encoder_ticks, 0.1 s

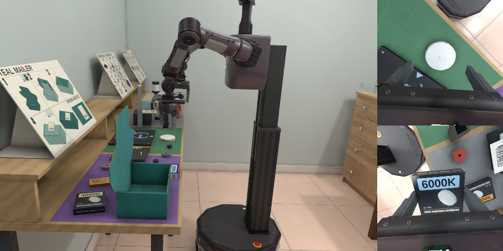R joints 111 55 -119 124 -73 3 81, 388 -221 154, 0 1 -100, 97 -25 0, 88. L joints 110 19 -135 105 -49 10 -154, 446 108 82, 0 0 -100, -58 82 0, 107. Torso joints 810. Base. Camera 370 1581 504, -2 -96 -28, -100 1 3
3312,2673,690,3460,1214,2087,2973,88,3304,2269,509,3239,1494,2159,299,107,810,0,0,2048

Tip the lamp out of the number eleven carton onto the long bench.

3312,2673,690,3460,1214,2087,2973,83,3291,2277,512,3239,1496,2140,333,104,810,0,0,2048
